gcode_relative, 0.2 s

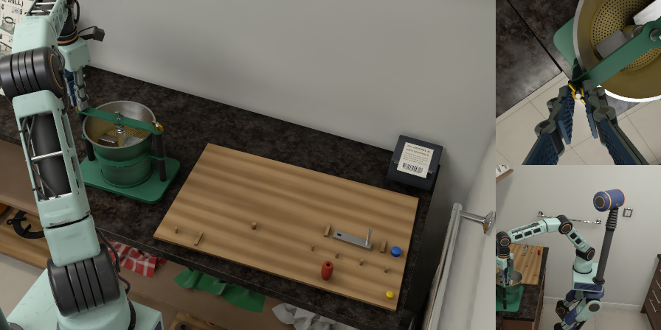R 514 345 1043, 0 -1 -100, -34 -94 1, 14. Base. Camera -432 -477 2013, 66 25 -71, 38 -92 2

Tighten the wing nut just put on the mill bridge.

G91 G1 X0.1 Y0.3 Z-0.1 A0.2 B-0.1 C-20.8 S0.0
